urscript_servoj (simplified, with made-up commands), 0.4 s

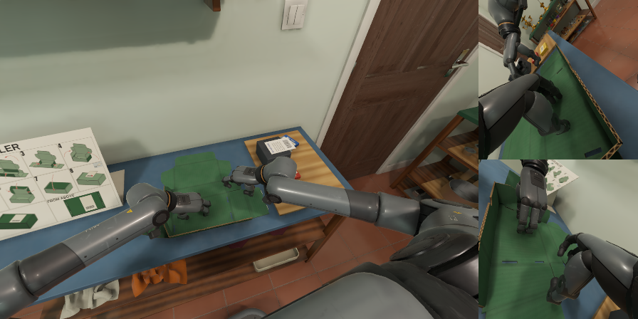R joints 9 60 -42 114 44 -28 5, 520 -180 832, 18 13 -97, 71 67 22, 29, tips 17 15 108, 27 78 109, 6 44 75, -13 40 67. L joints 43 43 -70 102 67 -40 -36, 495 -9 801, 19 -4 -98, 5 100 -3, 47, tips 17 -15 124, 26 -79 125, 6 -78 125, -13 -40 67. Torso joints 693. Base. Camera 120 -29 1448, 64 -25 -73, -37 -93 0
right: servoj([0.1625, 1.0524, -0.7259, 1.9969, 0.7749, -0.4877, 0.0839])
right: rq_move(178)
right: set_thumb([0.017, 0.015, 0.108])
right: set_index([0.027, 0.078, 0.109])
right: set_middle([0.006, 0.044, 0.075])
right: set_ring([-0.013, 0.040, 0.067])
left: servoj([0.7491, 0.7433, -1.2262, 1.7870, 1.1703, -0.6919, -0.6198])
left: rq_move(130)
left: set_thumb([0.017, -0.015, 0.124])
left: set_index([0.026, -0.079, 0.125])
left: set_middle([0.006, -0.078, 0.125])
left: set_ring([-0.013, -0.040, 0.067])
set_torso([0.693])
set_base([0.000, 0.000, 0.0000])

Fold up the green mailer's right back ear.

right: servoj([0.5178, 1.0977, -0.9639, 1.7071, 1.6390, -0.4950, -0.7158])
right: set_index([0.027, 0.077, 0.109])
right: set_ring([-0.013, 0.040, 0.068])
left: servoj([0.7428, 0.7275, -1.2382, 1.7563, 1.1739, -0.6828, -0.6361])
left: rq_move(120)
left: set_thumb([0.018, -0.016, 0.123])
left: set_index([0.027, -0.086, 0.125])
left: set_middle([0.006, -0.079, 0.125])
